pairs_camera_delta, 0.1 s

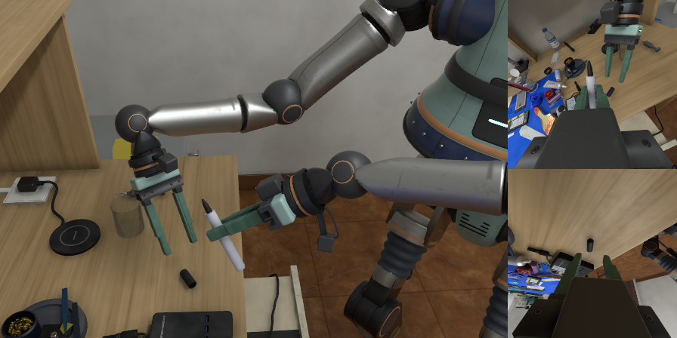R -137 134 863, 31 94 17, 82 -35 44, 42. L -57 97 745, -83 39 40, 26 -37 89, 14. Camera 697, 0 -80 -60

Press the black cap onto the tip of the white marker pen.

R: position x=+0 y=+0 z=+1 rotation rx=+0.0 ry=+0.1 rz=+0.1 | L: grip=-14
